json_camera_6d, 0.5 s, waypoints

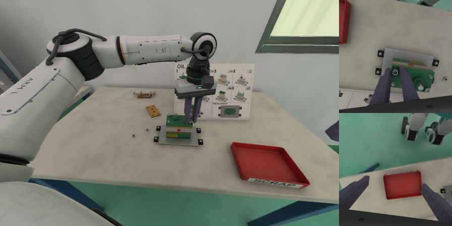R 370 53 185, -1 78 62, -92 -26 31, 128. L 85 27 459, 0 79 62, -97 15 -19, 21. Base. Head 24 38. Camera 429, 0 -78 -62
{"right": {"position": [0.370, 0.053, 0.185], "rotation": [-0.402, 0.564, -0.721, -0.916, -0.256, 0.310], "gripper": 0.128}, "left": {"position": [0.085, 0.027, 0.459], "rotation": [0.239, 0.600, -0.764, -0.971, 0.151, -0.185], "gripper": 0.021}, "base": [0.000, 0.000, 0.000], "head": [0.414, 0.668]}

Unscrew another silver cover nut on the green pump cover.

{"right": {"position": [0.370, 0.053, 0.185], "rotation": [-0.402, 0.564, -0.721, -0.916, -0.256, 0.310], "gripper": 0.128}, "left": {"position": [0.085, 0.027, 0.458], "rotation": [-0.766, 0.402, -0.502, -0.643, -0.474, 0.602], "gripper": 0.000}, "base": [0.000, 0.000, 0.000], "head": [0.412, 0.667]}
